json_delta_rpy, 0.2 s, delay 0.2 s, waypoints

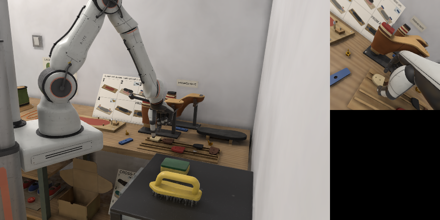R 563 5 62, 0 0 -100, 88 48 0, 34, tips 21 28 176, 22 105 178, 9 62 105, -14 57 94, -30 55 85. Base. Camera -328 -963 577, 67 69 -29, 72 -69 5

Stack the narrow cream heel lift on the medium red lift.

{"arm": {"position": {"x": 2.1, "y": 3.3, "z": -26.1}, "rotation": {"roll": 0.1, "pitch": -0.2, "yaw": 0.2}, "index": {"index_x": -0.1, "index_y": 0.0, "index_z": 0.0}, "middle": {"middle_x": -0.8, "middle_y": 0.0, "middle_z": 0.2}, "ring": {"ring_x": -0.1, "ring_y": 0.1, "ring_z": 0.3}, "little": {"little_x": -0.1, "little_y": -0.1, "little_z": -0.3}}, "base": {"forward": 0.1, "left": 0.0, "turn_left": 0.0}}
